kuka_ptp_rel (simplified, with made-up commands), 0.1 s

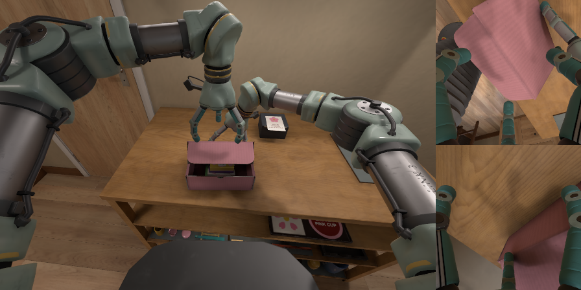R joints 92 17 -97 68 -104 73 27, 655 -27 79, 22 32 -92, -97 0 -23, 142, tips 0 -82 147, 71 41 147, -70 41 147. L joints 112 12 -94 84 -106 113 33, 498 8 232, 0 0 -100, 100 -3 0, 111, tips 0 63 146, 55 -31 146, -55 -32 146. Torso joints 297. Base. Head 1 42. Camera 111 1 529, 74 1 -67, 2 -100 0

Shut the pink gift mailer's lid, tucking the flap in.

R: PTP_REL {A1 -0.28, A2 -0.27, A3 0.30, A4 -1.11, A5 0.35, A6 -0.01, A7 0.21}
L: PTP_REL {A1 -1.36, A2 -0.42, A3 -0.43, A4 -1.22, A5 0.64, A6 0.25, A7 -0.60}
L: GRIP(110.4)
